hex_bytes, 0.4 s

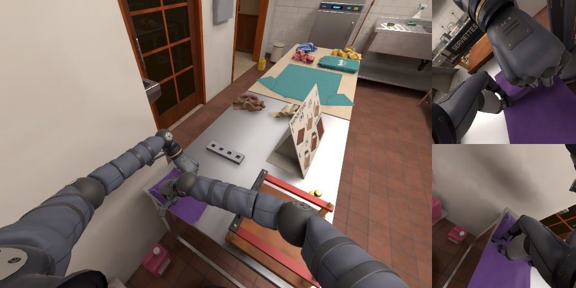R -180 661 337, 0 100 0, -84 0 54, 0, tips 15 35 124, 17 53 126, 7 44 67, -10 41 59, -22 40 53. L -119 659 427, 0 100 -1, -84 1 54, 0, tips 15 -36 126, 17 -50 125, 6 -45 63, -10 -43 56, -22 -42 51. Base. Head 14 45. Camera 695, 0 71 71, 100 0 0

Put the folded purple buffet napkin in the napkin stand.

800800800800800800C257F97C28007F983D7FB80180C81A7FD7F883380D7EF829800800800800800800FF5800800800800800800800800800800800800800800800800800800800800
